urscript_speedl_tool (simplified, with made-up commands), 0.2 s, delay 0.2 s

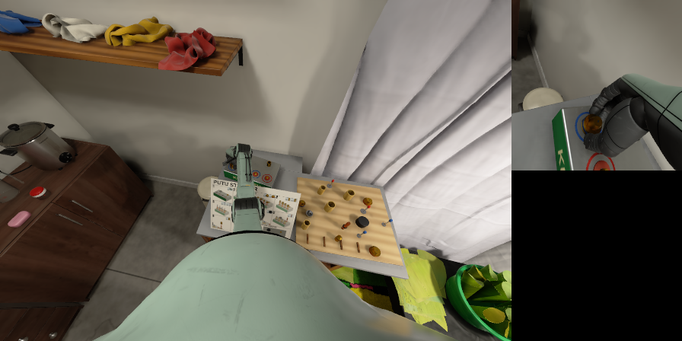R -123 850 679, 0 100 0, -45 0 89, 33, tips 19 29 148, 31 81 150, 8 80 150, -13 49 80. Base. Camera 1727, 2 80 60, 100 -2 0

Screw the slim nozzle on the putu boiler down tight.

speedl(in_tool([0.002, 0.004, 0.000, 0.00, 0.01, 0.73]), a=5)
rq_move(218)
set_thumb([0.008, 0.110, -0.028])
set_index([-0.006, -0.053, -0.011])
set_middle([0.000, -0.033, -0.017])
set_ring([0.000, 0.000, -0.018])
set_base([0.000, 0.000, 0.00])
